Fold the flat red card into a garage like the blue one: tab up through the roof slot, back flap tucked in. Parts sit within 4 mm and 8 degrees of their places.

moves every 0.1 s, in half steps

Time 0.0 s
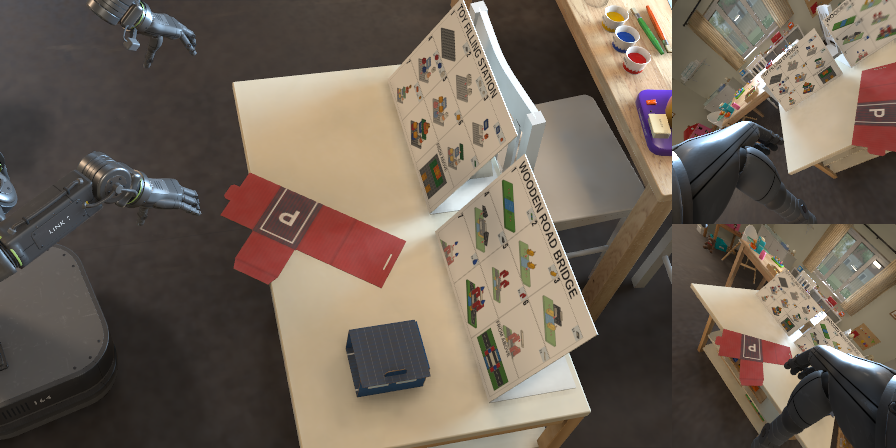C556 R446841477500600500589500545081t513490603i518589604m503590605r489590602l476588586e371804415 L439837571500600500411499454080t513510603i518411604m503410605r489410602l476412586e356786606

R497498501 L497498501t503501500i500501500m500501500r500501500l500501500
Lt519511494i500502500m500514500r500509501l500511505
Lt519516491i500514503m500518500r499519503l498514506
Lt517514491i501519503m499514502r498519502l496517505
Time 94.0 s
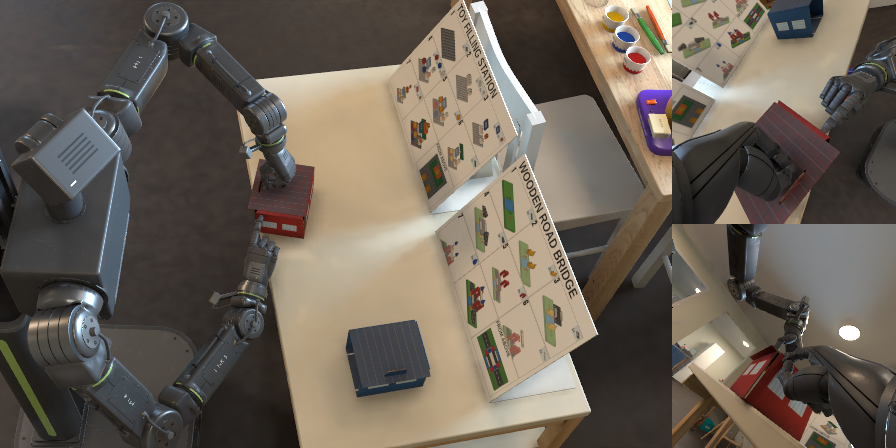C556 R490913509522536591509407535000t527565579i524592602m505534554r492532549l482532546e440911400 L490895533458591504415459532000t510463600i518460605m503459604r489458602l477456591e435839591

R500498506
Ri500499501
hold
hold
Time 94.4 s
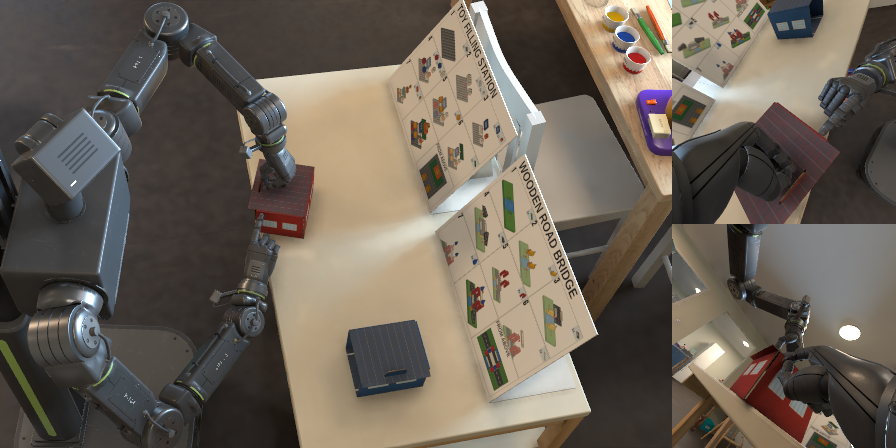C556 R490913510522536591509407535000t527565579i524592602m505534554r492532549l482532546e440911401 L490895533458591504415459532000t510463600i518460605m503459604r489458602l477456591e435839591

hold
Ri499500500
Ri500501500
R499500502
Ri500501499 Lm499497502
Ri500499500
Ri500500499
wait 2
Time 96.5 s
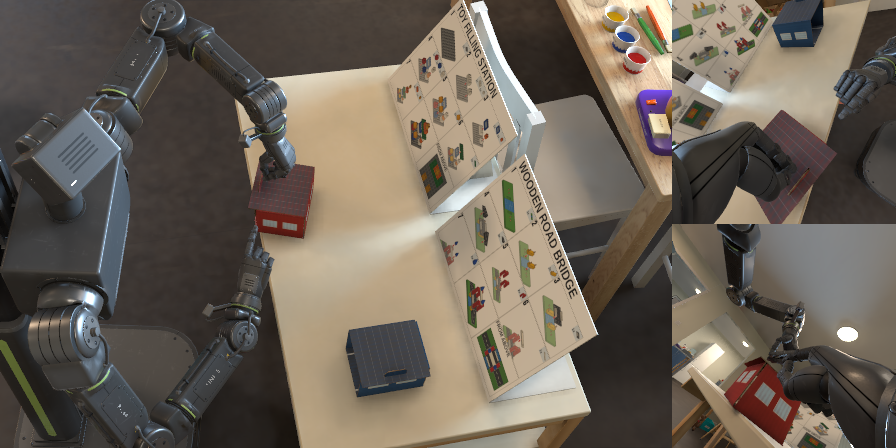C556 R487909500522536590509407535000t527565579i524593602m505534554r492532549l482532546e437910390 L490886533458591504415459532000t509463600i518460605m503456606r489458602l477456591e434836591

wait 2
Lm501502499
hold
R496490490 L494488498t502501501i500499501m500500499r500498500l500498501
R490476477 L492468499t501509502i501492502m500493500r500492501l498493501
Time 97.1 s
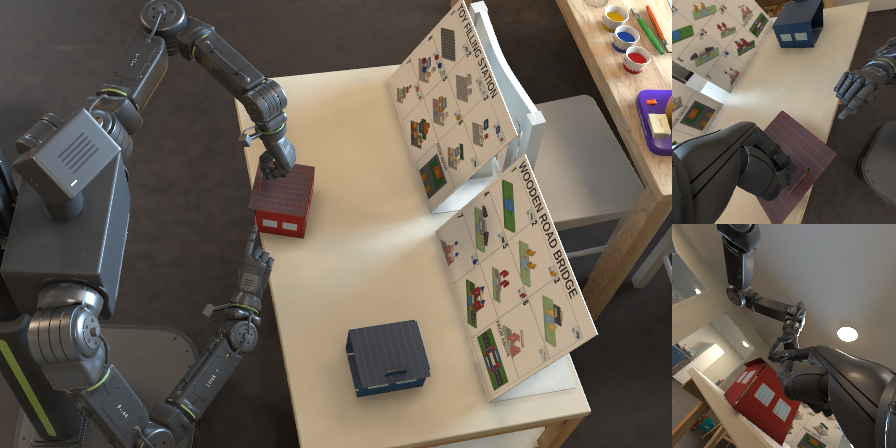C556 R487908499522536590509407535000t527565579i524593602m505534554r492532549l482532546e437910390 L490885533458590504415459532000t509464601i518459605m503456605r489457602l476455592e434836591

R486456460 L485442500t501518502i501485502m500486501r500485500l499486501
R480440447 L480422501t501520501i501485501m501485500r500483500l500485500e487466499
R479440446 L480422501i500485500m500489500r500489499l501490499e483452500
R480450458 L485434500t501506501l501494499e486450497
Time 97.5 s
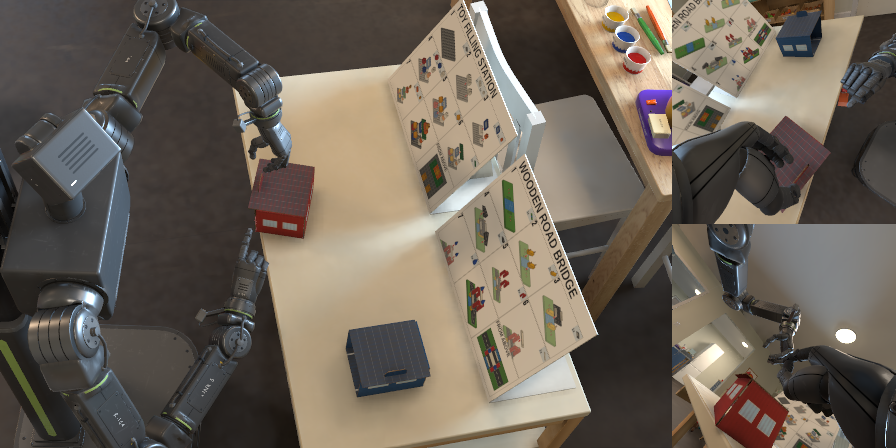C556 R484899491523536590509407535000t527565579i524593602m505534554r492532549l482532546e437907381 L487873534458591504415459532029t511483602i518443607m503440605r489440602l476440592e432832591

R487468473 L488458502i499494499m500498500r500498500e491462494
L493478501t501499501l501498500
R498494495
Lt501499501
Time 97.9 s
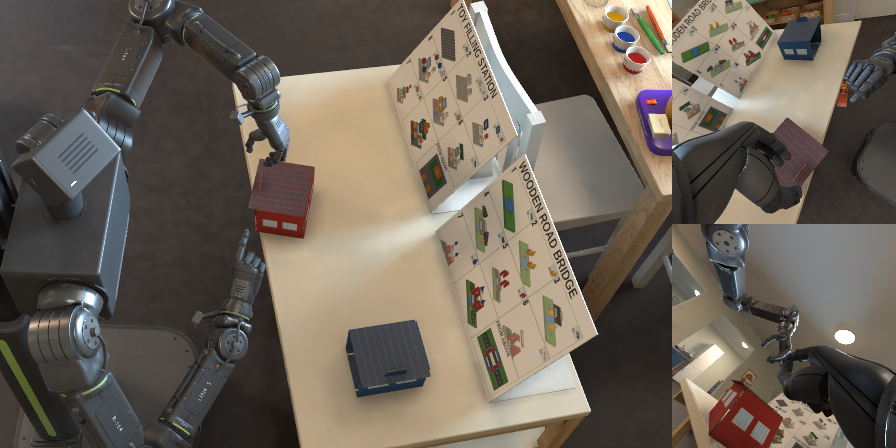C556 R483896489522536590509407535000t527565579i524593602m505534554r492532549l482532546e436905377 L487869534458591504415459532031t511483603i518439606m503439605r489438602l477437592e430827591

hold
Lt501499501i500500499
hold
hold
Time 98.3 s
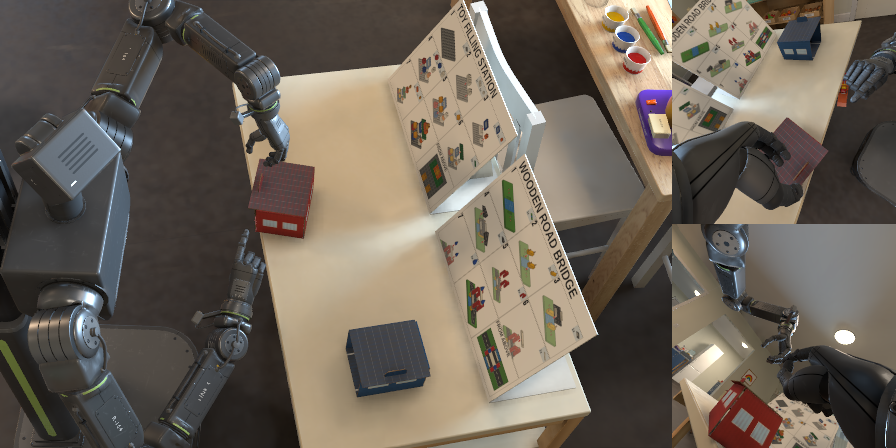C556 R483896489522536590509407535000t527565579i524593602m505534554r492532549l482532546e436905377 L486869534458590504415459532030t512483604i518440605m503439605r489438602l477437592e430827591

hold
hold
hold
hold
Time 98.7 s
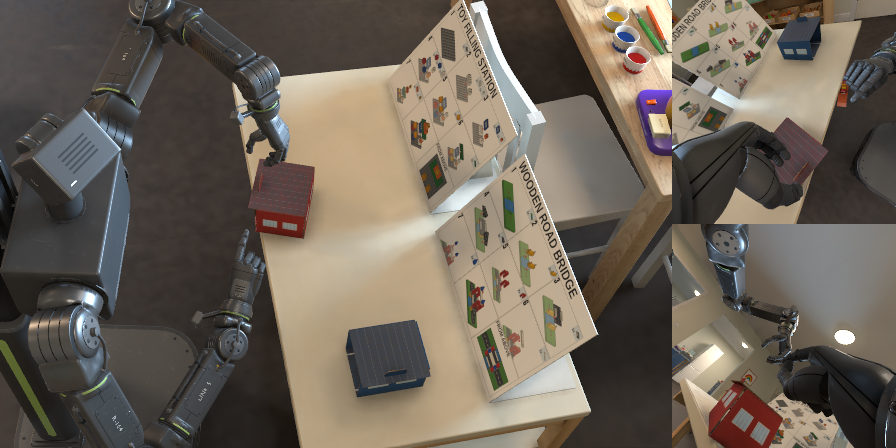C556 R483896489522536590509407535000t527565579i524593602m505534554r492532549l482532546e436905377 L486869534458590504415459532030t512482604i518439605m503439605r489438602l477437592e430827591

done
